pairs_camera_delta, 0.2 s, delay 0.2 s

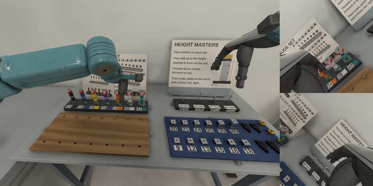R 273 -59 352, 0 81 59, -5 -59 80, 96, tips 15 -12 123, 21 106 124, 4 106 125. L -65 13 457, 0 81 59, -5 59 -80, 34, tips 15 -13 125, 15 -80 126, 6 -43 74. Base. Camera 463, 0 -81 -59

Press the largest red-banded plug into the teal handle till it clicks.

done
